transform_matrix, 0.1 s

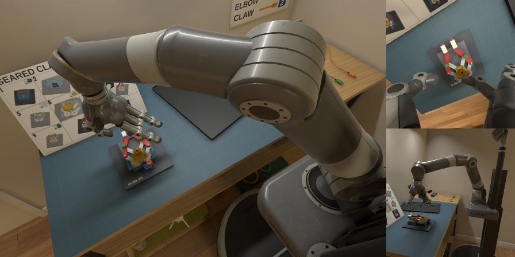R 511 443 937, 3 -2 -100, -50 -87 1, 45, tips 0 -35 157, 30 121 160, 0 33 160, -30 123 159. Base. Camera 53 415 1474, 53 -27 -80, -50 -87 -4
matrix: 0.868 -0.495 0.027 0.511 -0.495 -0.869 -0.022 0.443 0.034 0.005 -0.999 0.937; gripper: 0.045; thumb: 0.000 -0.035 0.157; index: 0.030 0.121 0.160; middle: 0.000 0.033 0.160; ring: -0.030 0.123 0.159
base: 0.000 0.000 0.000

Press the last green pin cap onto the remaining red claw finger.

matrix: 0.864 -0.488 0.127 0.495 -0.500 -0.861 0.089 0.428 0.066 -0.141 -0.988 0.962; gripper: 0.046; thumb: 0.000 -0.036 0.158; index: 0.030 0.125 0.156; middle: 0.000 0.034 0.160; ring: -0.030 0.125 0.157
